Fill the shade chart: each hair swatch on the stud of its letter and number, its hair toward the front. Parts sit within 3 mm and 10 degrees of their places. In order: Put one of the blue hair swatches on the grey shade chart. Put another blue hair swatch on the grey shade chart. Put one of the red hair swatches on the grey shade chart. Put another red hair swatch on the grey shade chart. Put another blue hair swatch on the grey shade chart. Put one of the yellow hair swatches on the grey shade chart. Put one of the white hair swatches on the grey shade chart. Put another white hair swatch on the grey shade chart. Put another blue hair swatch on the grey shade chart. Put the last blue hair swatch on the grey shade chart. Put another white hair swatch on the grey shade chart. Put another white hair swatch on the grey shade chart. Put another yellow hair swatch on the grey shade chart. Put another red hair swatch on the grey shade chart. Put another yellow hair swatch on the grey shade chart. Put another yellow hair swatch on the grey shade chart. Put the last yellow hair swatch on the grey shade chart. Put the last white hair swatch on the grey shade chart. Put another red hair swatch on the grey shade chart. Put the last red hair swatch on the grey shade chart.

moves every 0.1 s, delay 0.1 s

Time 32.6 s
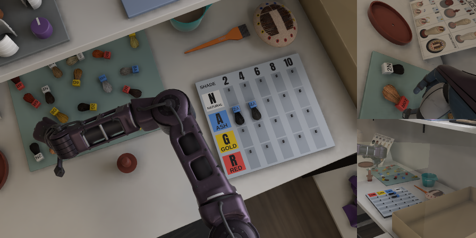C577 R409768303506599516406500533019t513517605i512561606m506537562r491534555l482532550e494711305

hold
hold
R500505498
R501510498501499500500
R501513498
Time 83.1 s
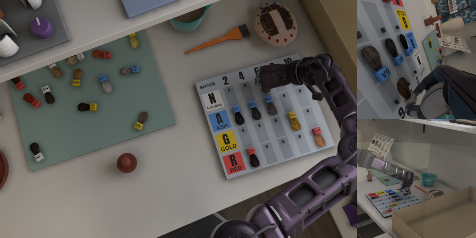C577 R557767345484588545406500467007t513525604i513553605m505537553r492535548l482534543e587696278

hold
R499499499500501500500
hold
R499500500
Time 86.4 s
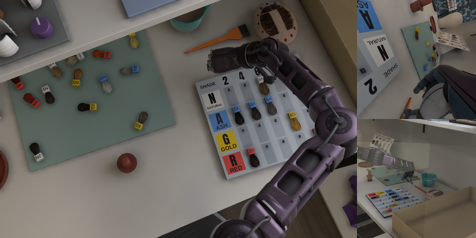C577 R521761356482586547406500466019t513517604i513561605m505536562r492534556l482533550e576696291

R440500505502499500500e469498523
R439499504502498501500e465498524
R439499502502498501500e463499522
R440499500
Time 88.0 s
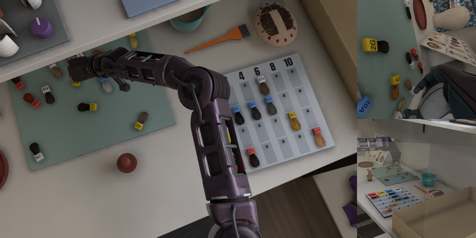C577 R425761350476582553409500459019t513517604i513561605m505536562r492534556l482533550e507692311

R448505478
R454509478
R467514483501499500500
R480517488
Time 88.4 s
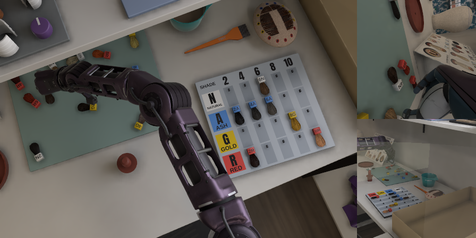C577 R404763341475581554409500458019t513517604i513561605m505536562r492534556l482533550e487695304

R491512495501500501500
R497505498
R500500499
hold
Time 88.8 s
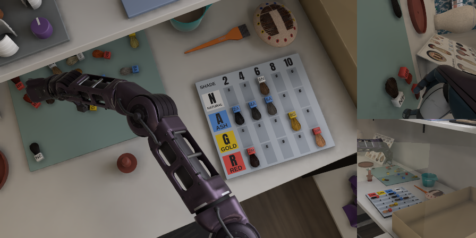C577 R398768339474580554409500458019t513517604i513561605m505536562r492534556l482533550e482701301

hold
R501505499
R502510499
R502513499501500499500
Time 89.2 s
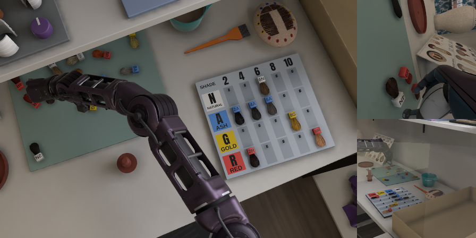C577 R398769339474580554409499458019t513517604i513561605m505536562r492534556l482533550e482701301

R502512500t500505500i500495500
R501509499
R500506499i500495500
Rt500504500i500495500
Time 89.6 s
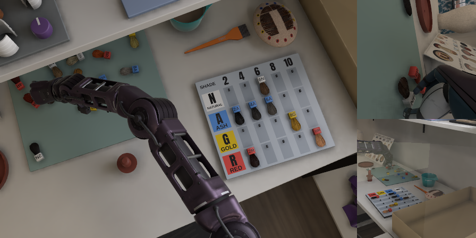C577 R399774339475580555409501458014t513520604i513558605m505536562r492534556l482533550e482705300

Ri500495500
Rt499503500i500495500
R500500498t500499500i500498500
Rt500504499i501495498r500500499l500500499
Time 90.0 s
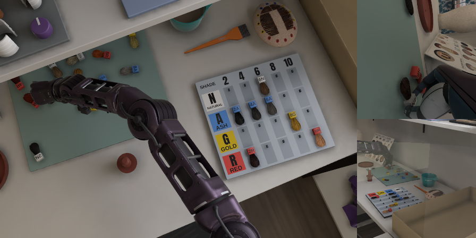C577 R399774339475580555409501458009t513523604i513554606m505536562r492534556l482533550e482706300

Rt501509498i501491497m500500498r500500498l500500498
R500499499t501513496i502489496m500500497l501500498
R500494499t501512497r500500497l501500498
R500484499t501512497m500500497l501501498
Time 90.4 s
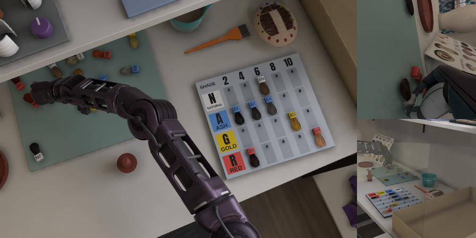C577 R399774339475580555409501458008t513524604i513552605m506537560r492534554l482533549e482706300

R505477501m500500497r500500498
R513474505i501489497r500500498l500500498
R525477511m500500497r500500498l500500498
R536481516
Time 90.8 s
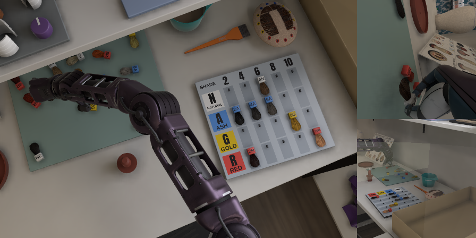C577 R401767340475580555409501458007t513524604i513552605m506537557r492534552l483534547e485698303

R546488519500501500500m500500498r500500498l500500498
R550493519m500500498r500500498
R553497518
R554498517500501500500
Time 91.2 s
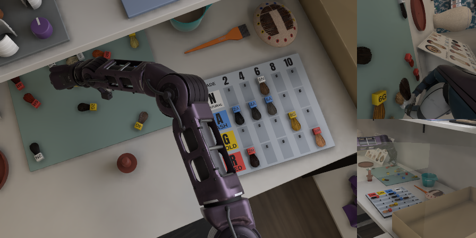C577 R418761347475579555409500459007t513524604i513552605m506537555r492534549l482533544e500691310

R555499515m500501499r500501499l500501499
R555500513
R555500511500501500500
R555500509
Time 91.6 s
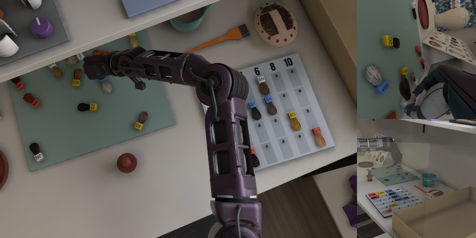C577 R440761354475579556409500460008t513524604i513552605m506537553r492534548l482534543e521691313

R556499507500501500500r499501499l500501499
R557499505
R556499503500501500500
R556500501e548508483
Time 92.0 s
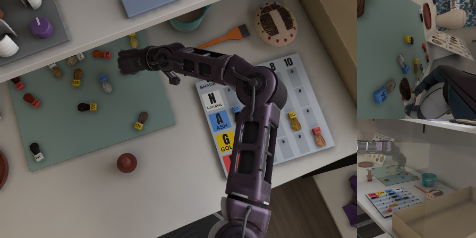C577 R463761357476579556408500461008t513524604i513552605m506538553r492535547l482535543e542692310

R557500498500501499500e546508481
R557500496
R556499494500501500500
R556499492
